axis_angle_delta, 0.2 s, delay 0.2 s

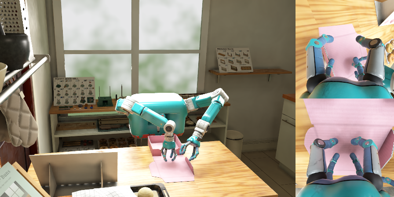R 490 -14 44, 0 0 -100, 71 71 0, 46, tips 0 -31 123, 29 0 123, 0 29 123, -30 0 123. L 602 69 113, 41 -57 -71, 40 -59 70, 83, tips 0 43 123, 43 0 123, 0 -53 123, -43 0 123. Base. Camera 2077 -434 891, -95 17 -27, 17 99 2

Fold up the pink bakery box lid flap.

right position: -5.0 3.4 5.1; rotation: 0.08 -0.09 0.99 24.2; gripper: 2.8; thumb: 0.0 1.2 -0.3; index: -1.5 0.0 -0.4; middle: 0.0 -1.6 -0.4; ring: 1.5 0.0 -0.4
left position: 7.7 4.1 0.9; rotation: -0.49 -0.37 0.79 6.8; gripper: 7.4; thumb: 0.0 -0.1 0.0; index: 0.0 0.0 0.0; middle: 0.0 0.9 0.0; ring: 0.0 0.0 0.0
